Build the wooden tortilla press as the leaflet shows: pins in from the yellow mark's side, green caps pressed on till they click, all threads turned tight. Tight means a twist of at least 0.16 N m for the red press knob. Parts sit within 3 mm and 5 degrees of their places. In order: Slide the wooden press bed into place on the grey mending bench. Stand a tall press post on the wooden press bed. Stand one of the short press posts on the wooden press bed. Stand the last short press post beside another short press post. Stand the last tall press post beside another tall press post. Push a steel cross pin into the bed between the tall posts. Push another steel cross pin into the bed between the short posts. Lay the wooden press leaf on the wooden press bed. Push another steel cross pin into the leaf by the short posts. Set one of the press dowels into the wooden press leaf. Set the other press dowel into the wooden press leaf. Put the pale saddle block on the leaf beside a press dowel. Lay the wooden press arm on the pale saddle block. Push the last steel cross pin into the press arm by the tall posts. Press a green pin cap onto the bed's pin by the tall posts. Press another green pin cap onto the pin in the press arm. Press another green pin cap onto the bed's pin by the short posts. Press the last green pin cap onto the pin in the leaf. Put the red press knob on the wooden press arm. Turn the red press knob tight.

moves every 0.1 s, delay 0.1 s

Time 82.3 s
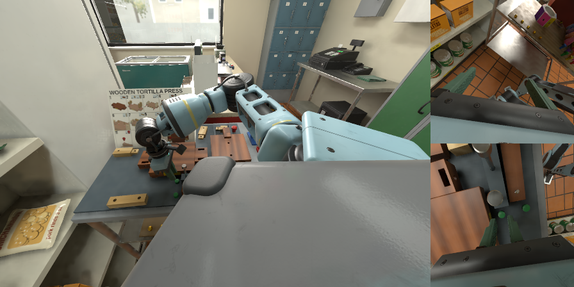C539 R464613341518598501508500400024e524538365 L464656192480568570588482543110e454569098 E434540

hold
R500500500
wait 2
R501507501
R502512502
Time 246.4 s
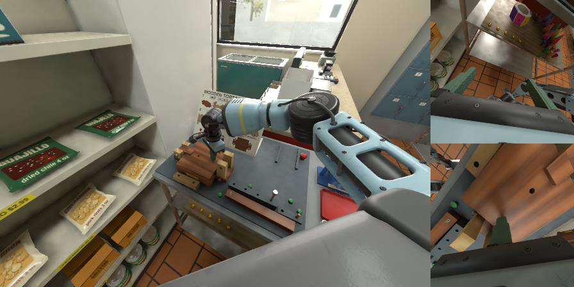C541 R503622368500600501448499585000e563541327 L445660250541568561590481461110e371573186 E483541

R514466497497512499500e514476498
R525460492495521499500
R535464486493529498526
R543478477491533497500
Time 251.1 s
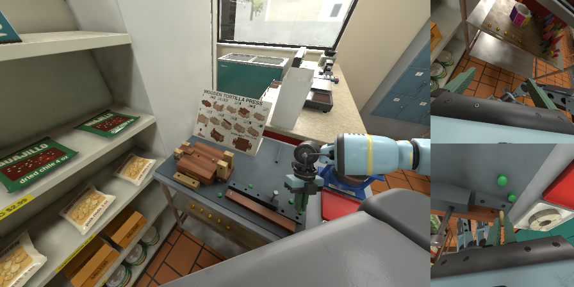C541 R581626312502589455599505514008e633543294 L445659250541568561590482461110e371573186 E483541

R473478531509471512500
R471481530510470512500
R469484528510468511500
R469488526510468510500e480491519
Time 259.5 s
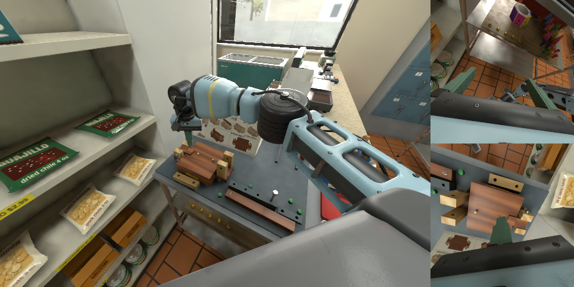C541 R478597367500600501400500497000e541537323 L445660250541568561590482461110e371573187 E483541

hold
hold
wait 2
R499502500
hold
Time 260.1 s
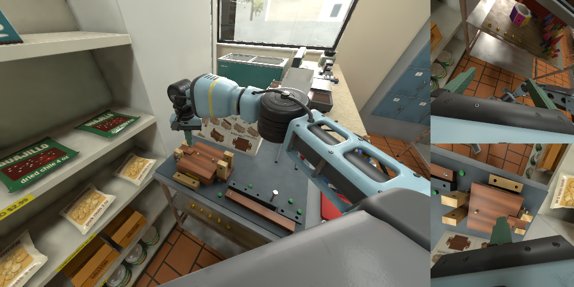C541 R478597367500600500400500497000e541537323 L445660250541568561590482461110e371573186 E483541

R500501500
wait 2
B500500505
B500500519
B500500535
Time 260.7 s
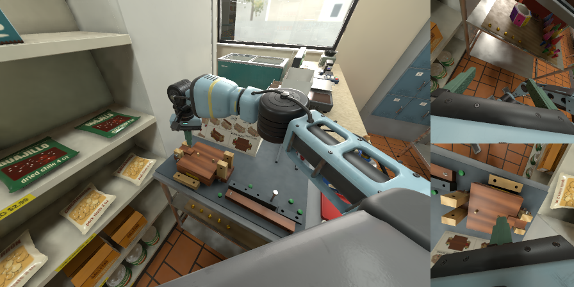C541 R478597367500600500400500497000e540537323 L445660250541568561590482461110e372573185 E483541

B500500543
B500500538
B500500522
hold
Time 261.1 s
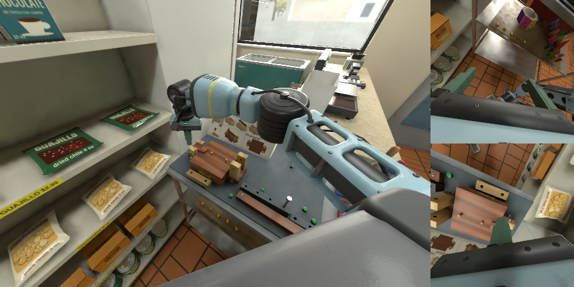C541 R478597367500600500400500497000e541537323 L445660250541568561590481460110e372573186 E484541

hold
hold
hold
R501501499
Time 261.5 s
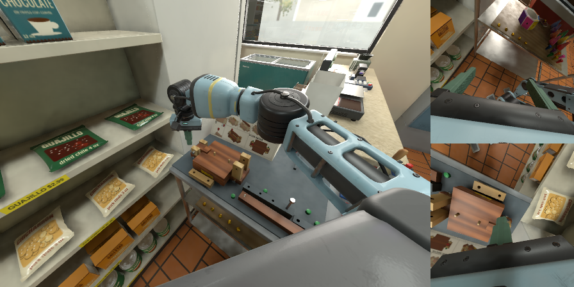C541 R478597367500600500400500497000e541537323 L445660250541568561590482461110e371573186 E483541

R505506495500504500500 L500500500
R512513490500508500500
R521523483500513500500
R528532476500518500500
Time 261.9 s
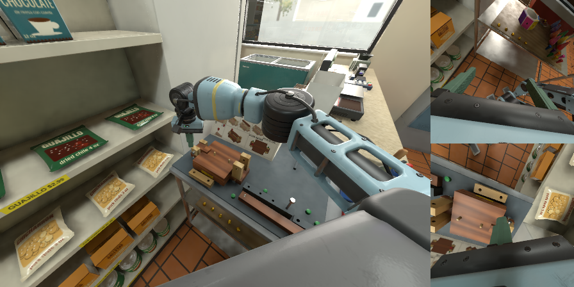C541 R481601363500600501400500505000e550538325 L445660250541568561590481461110e371573186 E483541

R531537472500521500500
R532537471499522500500
R532537471499521500500
R530537472500520500500
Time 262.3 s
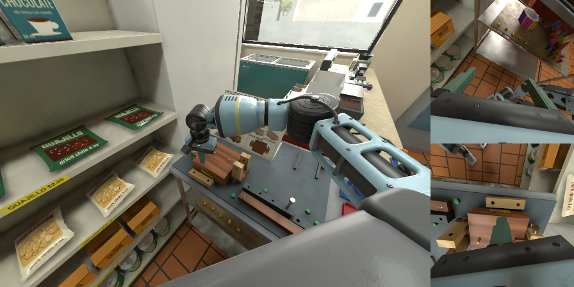C541 R495617351500600500407500536000e568543327 L445660250541568561590482461110e371573186 E483541

R523536478500516500500
R516532486499511500500
R508523493499506500500
R502515498
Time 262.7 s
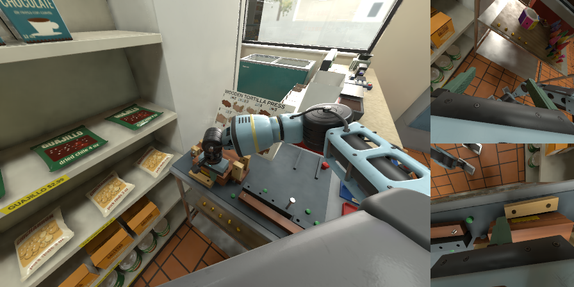C541 R504632343500600500416500555000e575550326 L445660250541568561590482461110e371573186 E483541

hold
R500502500
hold
hold
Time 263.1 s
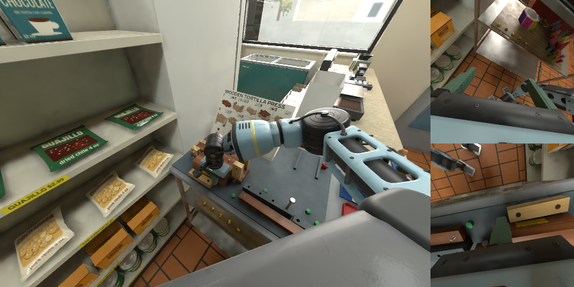C541 R505634343500600500417500555000e575551326 L445660250541568561590482461110e371573186 E483541

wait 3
R500499501
hold
R500499500
hold
hold
R500504500
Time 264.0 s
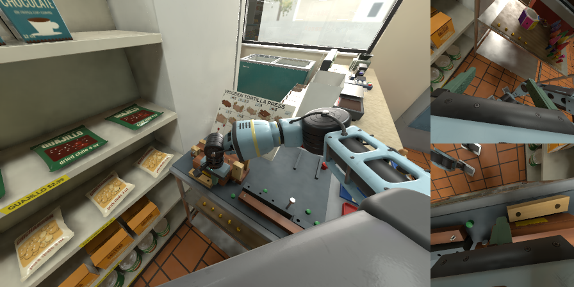C541 R505634343500600500417500555000e575550326 L445660250541568561590482461110e371573186 E483541

R500508500
R500514500e495504500
R500517500
R498517501
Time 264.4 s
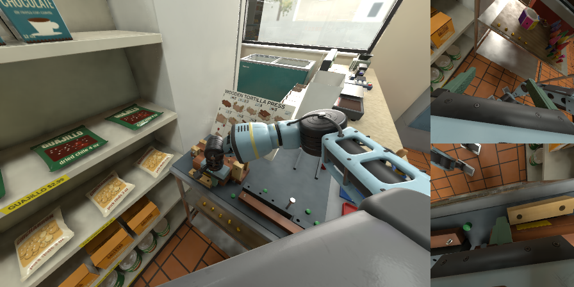C541 R504639343500600500417500555000e573553326 L445660250541568561590482461110e371573187 E483541

R496513503
R491506506501500500500
R486502509
R481501512
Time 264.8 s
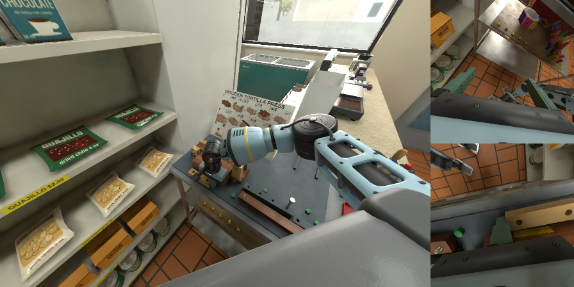C541 R501643345500600500417500555000e568555326 L445660250541568561590482461110e371573187 E483541

R480500514
R479499514
R479500514
R480500513
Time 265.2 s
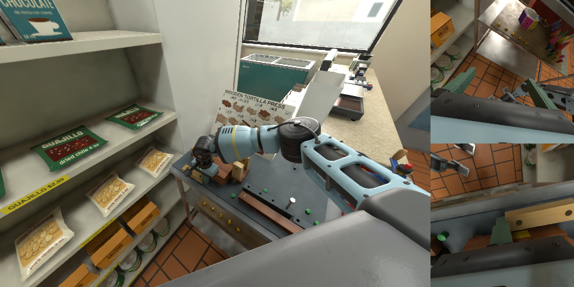C541 R493643351500600500417500555000e561557325 L445660250541568561590482461110e371573187 E483541

R480501513
R485501510
R491500506
R496500503
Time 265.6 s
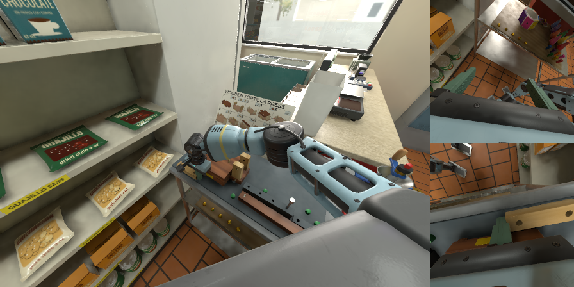C541 R485643356500600500417500555000e550559323 L445660250541568561590482461110e371573187 E483541

hold
hold
R501499500
R502497499
R502492499
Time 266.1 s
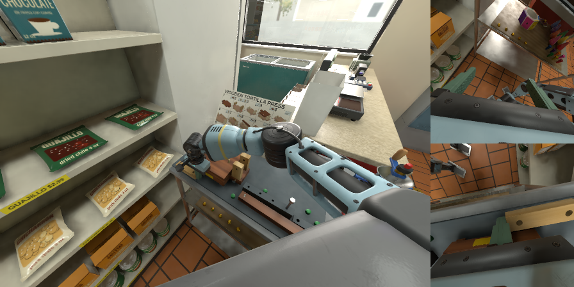C541 R485643356500600501417500555000e550559324 L445660250541568561590482461110e371573186 E483541

R502486499500501500500
R498477501500506501500
R493470503501512502500
R487472506501521503500
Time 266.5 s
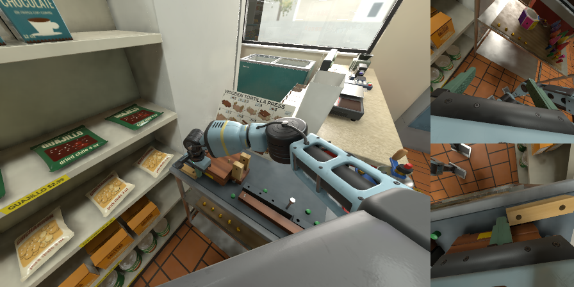C541 R485635356499600501421498561000e552554325 L445660250541568561590482461110e371573186 E483541

R483478509501529504540
R481485511501533505540
R482491511501535506540
R482495512500535507527
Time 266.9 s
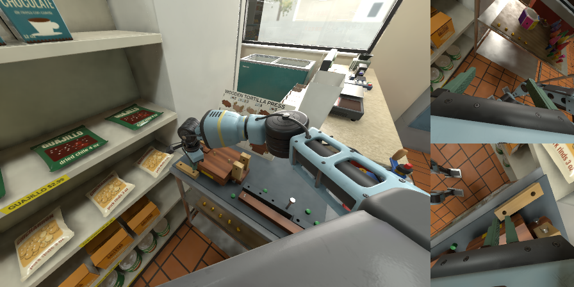C541 R478626360493600505455493589028e548551324 L445660250541568561590482461110e371573187 E483541

R482496513500535508500
R484498512499536508500
R486500511498536508500
R489503510498535509500
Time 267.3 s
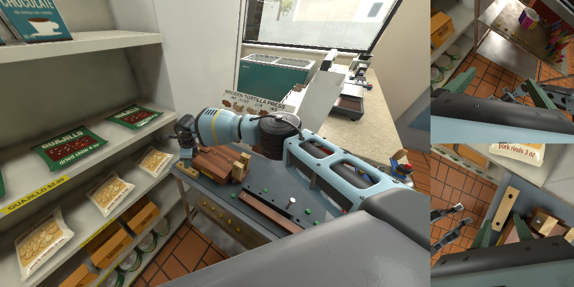C541 R470625365486599509508492599047e543553323 L445660250541568561590482461110e371573187 E483541

R492506508498533508500
R494513507498527507500
R494518504499518505500
R496517502499510503500
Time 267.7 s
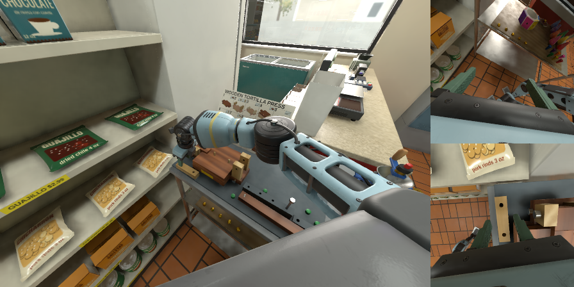C541 R467629368479597514551498586047e541557322 L445660250541568561590482461110e371573187 E483541

R498512501500503501500
R500507500
hold
hold
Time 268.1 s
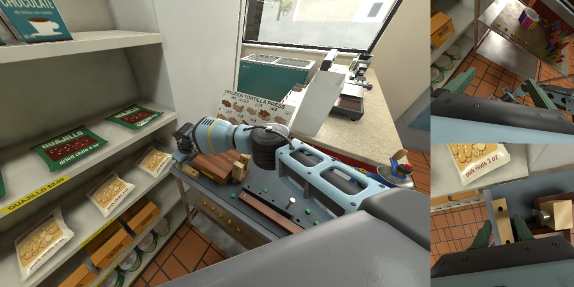C541 R466633369479597515556499583047e540559321 L445660250541568561590482461110e371573187 E483541

hold
hold
R500505501
R499510501
R498515500
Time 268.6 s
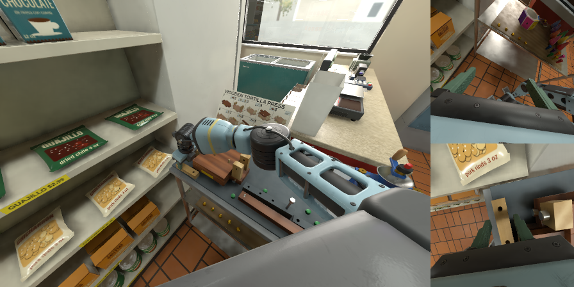C541 R466635369479597515555499583047e539560320 L445660250541568561590482461110e371573187 E483541

R498516501
R498515501
R499512501
hold
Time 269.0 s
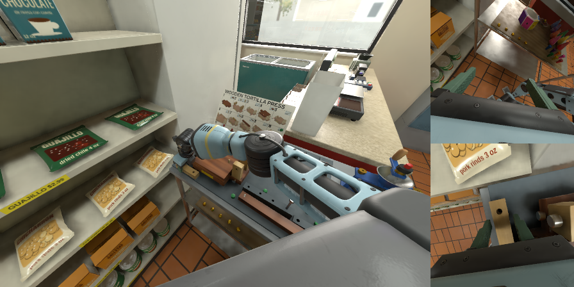C541 R465641369479597515555499583047e536564318 L445660250541568561590482461110e371573186 E483541

R500502500
R500500500
R500500500499500500460
R500500500499500500460
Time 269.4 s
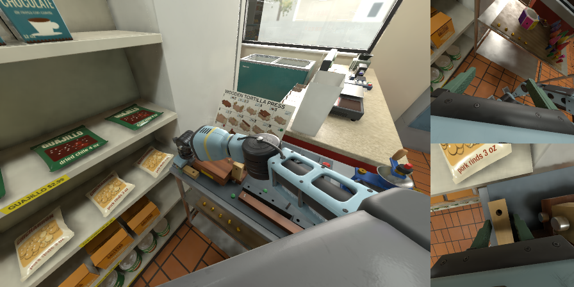C541 R465642369479597515555500583045e536565318 L445660250541568561590482461110e371573187 E483541

R500500500500500500460
R500500500500500500468
hold
hold
hold
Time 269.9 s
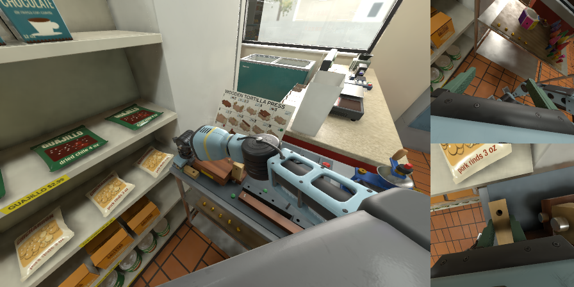C541 R465642369479597514555500583031e535565318 L445660250541568561590482461110e371573187 E483541

hold
R500495500
R500488499
R503477494e515480511
R507469488500501500500
R516465483
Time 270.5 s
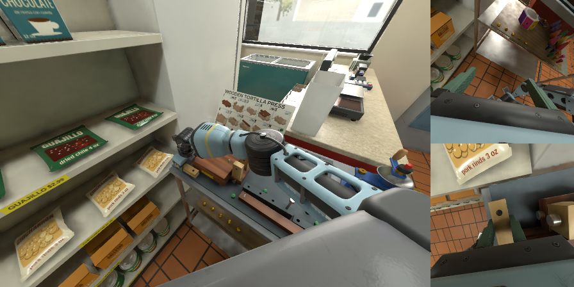C541 R466635368479597515556500583031e542557322 L445660250541568561590481461110e371573186 E483541

R526468483499501500500
R540474497499501500500
R552480512
R556484521499501500500
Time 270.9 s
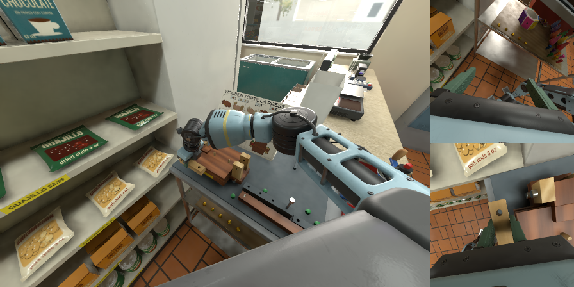C541 R480623364479597515557500582031e563548327 L445660250541568561590481461110e371573187 E483541

R554486525
R550491524
R543497520
R527502513
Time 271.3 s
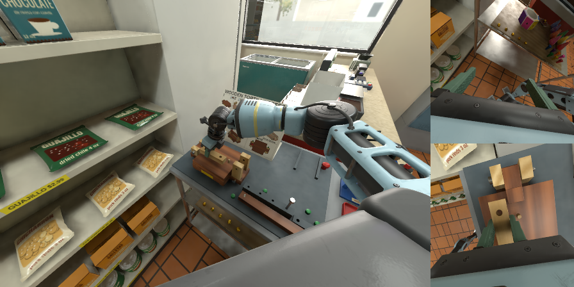C541 R502618374479597514558501582031e579546326 L445660250541568561590481461110e371573187 E483541

R514505507
R505504502
hold
R500500500
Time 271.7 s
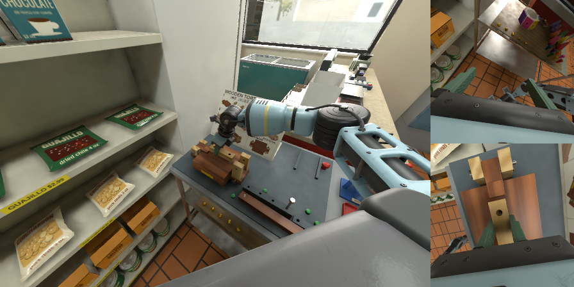C541 R508619377479597514558501582031e581547326 L445660250541568561590481461110e371573186 E483541

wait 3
R500501500
R500502499500501500500
R500503499501501500500
R500506500
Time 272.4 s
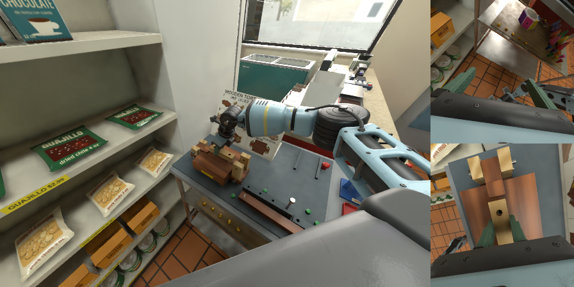C541 R508620377479597515558500581031e581547326 L445660250541568561590482461110e371573187 E483541

R500509500
R499509500
R500509500
R499507501
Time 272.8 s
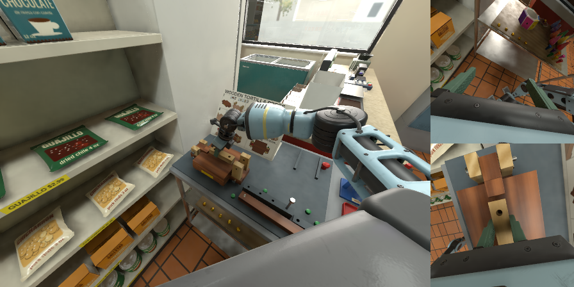C541 R508623377479597515558500581031e581549326 L445660250541568561590482461110e371573187 E483541

R499506501
hold
R499502501
R499502501
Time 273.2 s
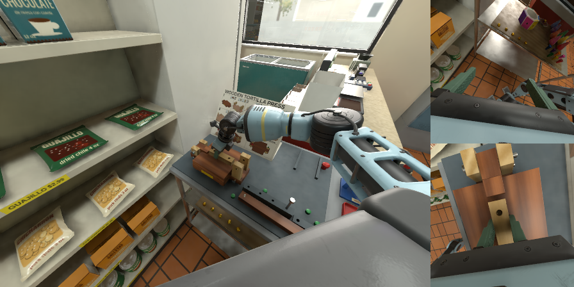C541 R508626377479597515558500581031e580550326 L445660250541568561590482461110e371573187 E483541

R500503501
R500502500
R500502500
hold
hold
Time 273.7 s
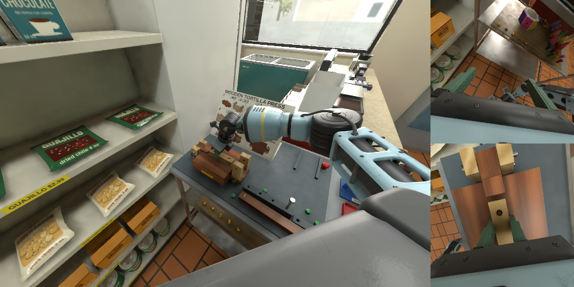C541 R508626377480597515558500581031e580550326 L445660250541568561590482461110e371573187 E483541

R500502500500500501512
hold
hold
hold
hold
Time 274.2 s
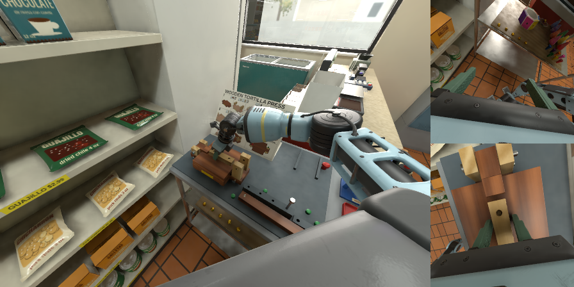C541 R508627377479597515558500581043e580551325 L445660250541568561590482461110e371573187 E483541

hold
R500497500
R500492500
R500485500e501489501
R501481499
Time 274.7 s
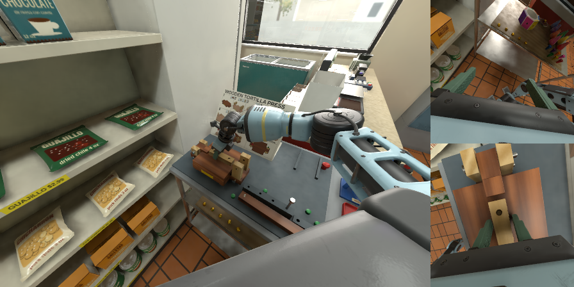C541 R508624377479597515558500581043e581548326 L445660250541568561590482461110e371573186 E483541

R506478494498501499500
R514476486496501497500
R526476473493501496500
R535480462491501496500
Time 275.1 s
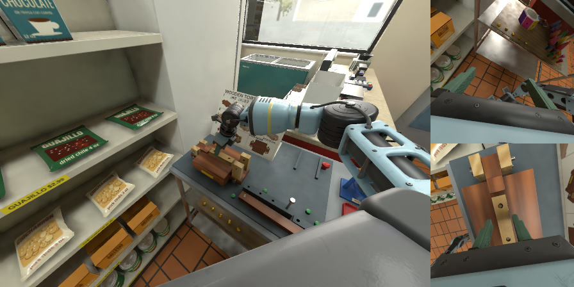C541 R512614372481598512559502581043e588542324 L445660250541568561590482461110e371573186 E483541

R540483456491502495500
R540485453491501495500
R540490452493501496500e540490481
R540495451494501496500e540492478
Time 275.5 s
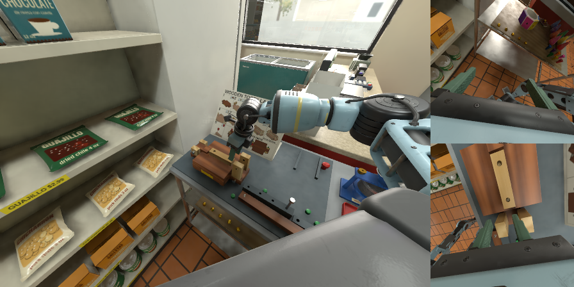C541 R529607353488599500561508579043e606537317 L445660250541568561590481461110e371573186 E483541

R540500452495500496500
R540503452495500495500
R540507451494500494500
R540508450494500492500
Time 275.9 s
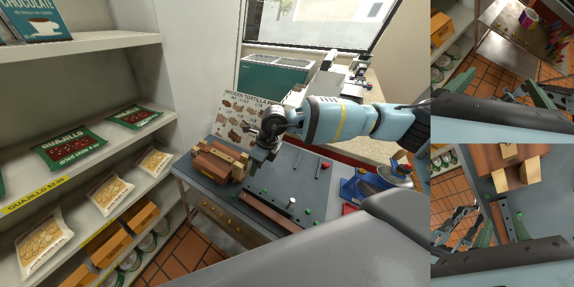C541 R547607332494600493562509578043e622538306 L445660250541568561590482461110e371573186 E483541

R540509449494499489500e526503476
R540510449493499487500e521503479
R541513452493499486500e517506481
R540519457494498486500
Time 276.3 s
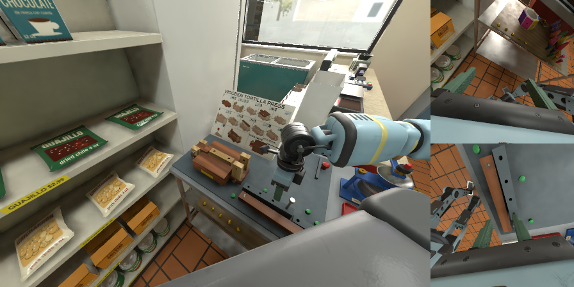C541 R564611310510598484563506578043e632540296 L445660250541568561590481461110e371573187 E483541

R537527464495498488500
R533535470497498492500
R526537479498498495500
R518534486
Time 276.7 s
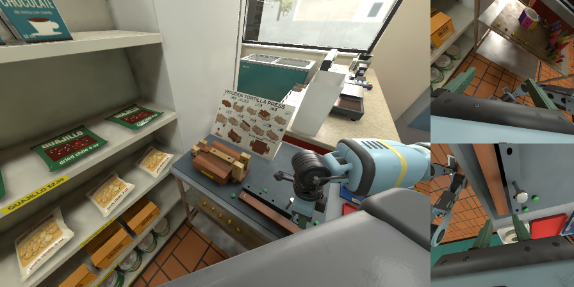C541 R580623295525594479561501579043e637546289 L445660250541568561590482461110e371573186 E483541

R509525493
R503515498
R500507500
R500502500500500499500
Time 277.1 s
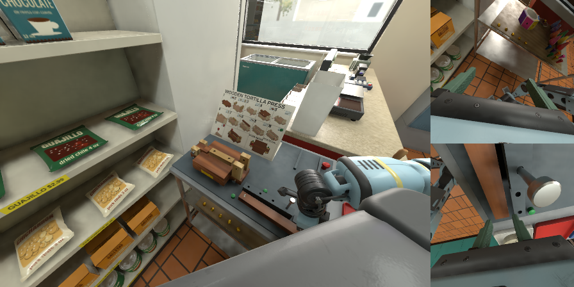C541 R583633292527594479561501580043e637548289 L445660250541568561590482461110e371573186 E483541

hold
R500500500500500500500
hold
hold
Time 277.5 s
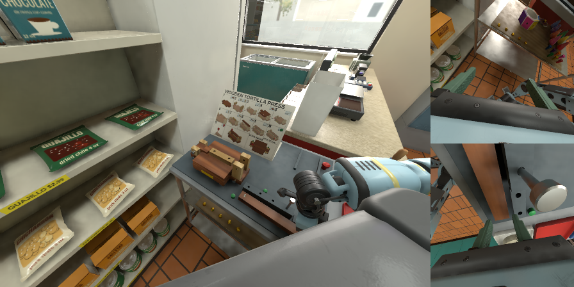C541 R583633292527594479560501580043e637548289 L445660250541568561590482461110e371573186 E483541

R500504500
R500509499
R501514499
R502517498
